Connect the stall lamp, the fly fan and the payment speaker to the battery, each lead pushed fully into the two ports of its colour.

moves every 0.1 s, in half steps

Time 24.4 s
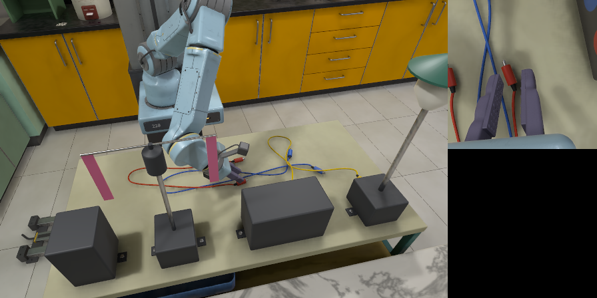C543 R507647376567574513519500402021e488550424

R477512505500470500500
R484510503500478500500
R488506500500486500500
hold
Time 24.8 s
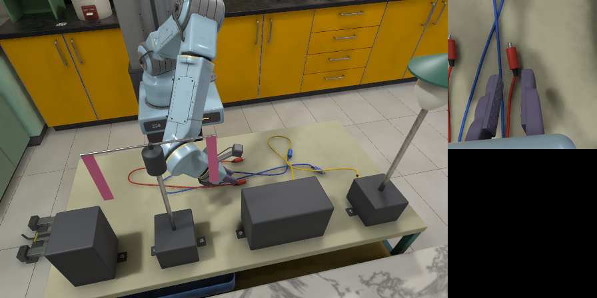C543 R503649377563573524536500407021e484552419

R498500500500498500500
hold
hold
R509506504
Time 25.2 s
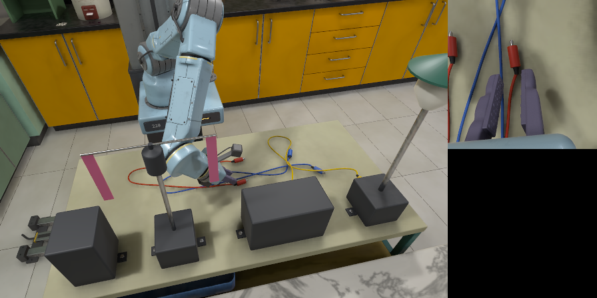C543 R503649377563573525537500407021e484552419

R520514508
R525524513500498500500
R525528513
R519528510
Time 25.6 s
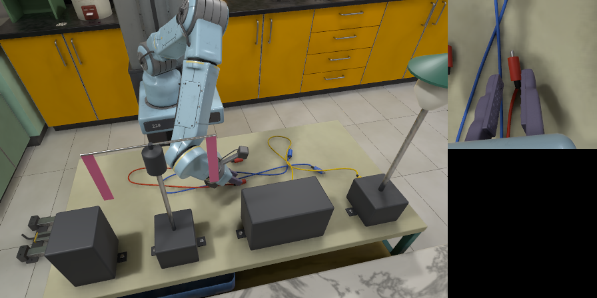C543 R507653379563573525538500407021e487554419

R514522507
R505512503
hold
hold
hold
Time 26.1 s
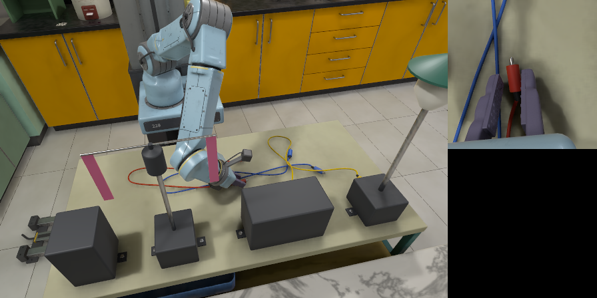C543 R509656380563573525538500407021e489556419

hold
R500500500500500500479
hold
hold
hold
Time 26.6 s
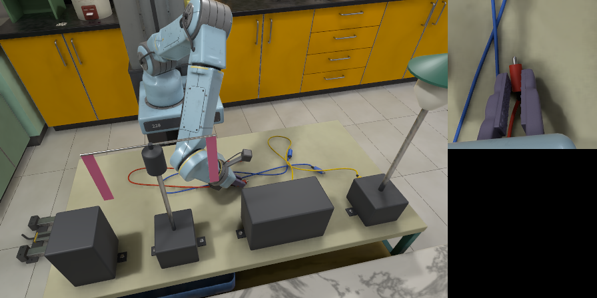C543 R509656380563573525538500407013e489556419

hold
hold
R500498498
R502482498500504500500
